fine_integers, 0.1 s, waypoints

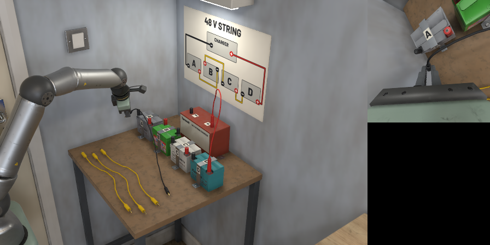R 637 229 921, 30 34 -89, -37 -82 -43, 11. Camera -4 -1161 1722, 48 73 -49, 83 -56 -1
63725,22872,92094,-26454,6060,-3125,1104

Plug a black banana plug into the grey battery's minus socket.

64798,23298,93708,-27237,2736,-5436,44
